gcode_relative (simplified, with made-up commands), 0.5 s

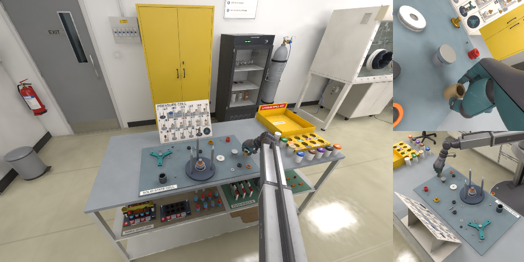R 831 -130 40, 11 -14 -98, 78 63 0, 8, tips 15 37 122, 15 85 123, 7 36 87, -8 31 78, -18 32 70. Base. Camera 43 175 757, 82 4 -57, 5 -100 0

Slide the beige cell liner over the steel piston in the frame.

G91 G1 X0.0 Y0.0 Z0.0 A0.0 B0.0 C0.0 S2.5
M100 (thumb) -0.2 4.1 -0.8
